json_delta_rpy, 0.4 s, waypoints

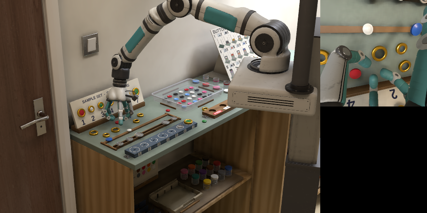R 687 -70 35, 3 27 -96, 98 20 8, 25, tips 0 -21 133, 112 -36 129, 12 17 133, -12 17 133, -112 -36 130. Base. Camera -89 1738 955, 28 -87 -40, -95 -30 -1

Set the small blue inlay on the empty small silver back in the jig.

{"arm": {"position": {"x": -20.6, "y": -47.9, "z": -0.9}, "rotation": {"roll": 0.4, "pitch": 0.0, "yaw": 0.0}, "thumb": {"thumb_x": 0.0, "thumb_y": 0.5, "thumb_z": -0.5}, "index": {"index_x": 0.2, "index_y": 0.1, "index_z": -0.2}, "middle": {"middle_x": 0.2, "middle_y": 0.0, "middle_z": -0.5}, "ring": {"ring_x": -0.2, "ring_y": 0.2, "ring_z": 0.2}, "little": {"little_x": -3.0, "little_y": -1.3, "little_z": -3.1}}, "base": {"forward": 0.1, "left": -0.1, "turn_left": 0.0}}
